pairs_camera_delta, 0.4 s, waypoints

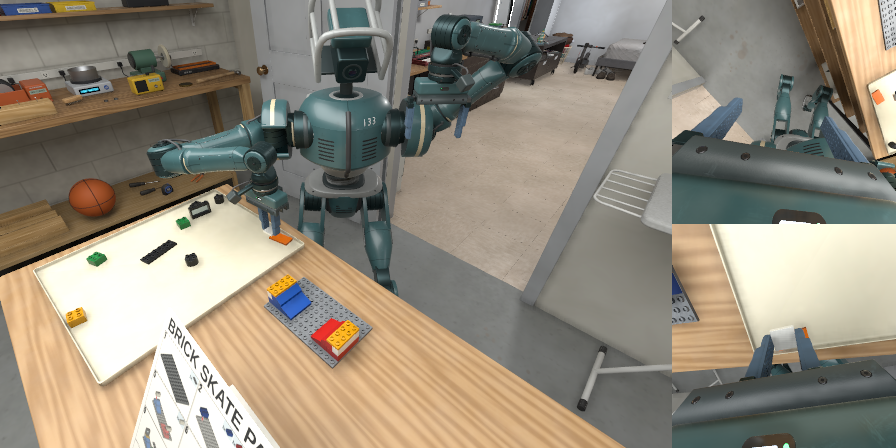R -178 10 907, 0 80 60, -80 -37 48, 31. L 233 -219 797, 1 80 60, -100 3 -3, 110. Base. Camera 626, 0 -80 -60

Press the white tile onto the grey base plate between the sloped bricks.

R: position x=+0 y=+0 z=+0 grip=-31 | L: position x=+0 y=+0 z=+0 | base forward=+22 left=+20 turn_left=-2.1
